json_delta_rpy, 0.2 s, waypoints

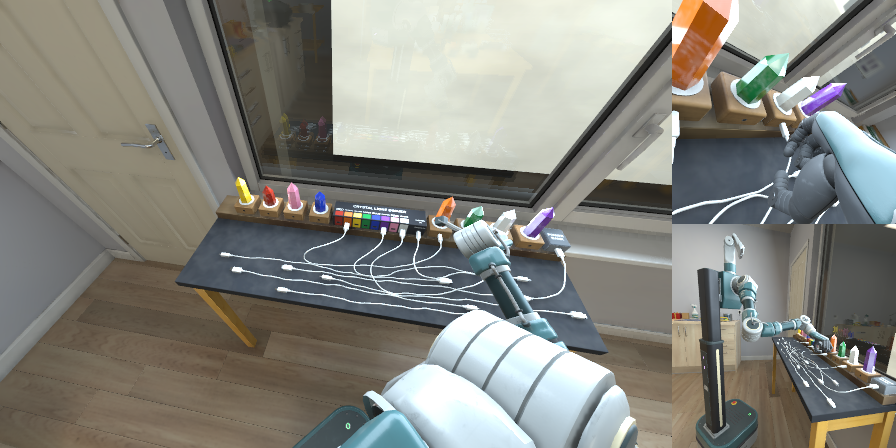R 210 -647 93, -13 -23 -96, 9 -97 22, 8, tips 18 30 106, 18 64 108, 6 43 74, -10 40 66, -21 39 59. Base. Head -35 48. Camera 115 -51 693, 55 -38 -75, -57 -82 0

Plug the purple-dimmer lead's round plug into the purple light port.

{"arm": {"position": {"x": -40.1, "y": -30.6, "z": -0.3}, "rotation": {"roll": 0.4, "pitch": 6.8, "yaw": 7.5}, "thumb": {"thumb_x": 0.3, "thumb_y": -0.3, "thumb_z": -0.1}, "index": {"index_x": 0.4, "index_y": -0.3, "index_z": 0.0}, "middle": {"middle_x": 0.0, "middle_y": 0.2, "middle_z": -0.4}, "ring": {"ring_x": -0.1, "ring_y": -0.1, "ring_z": 0.0}, "little": {"little_x": -0.3, "little_y": 0.2, "little_z": -0.5}}}
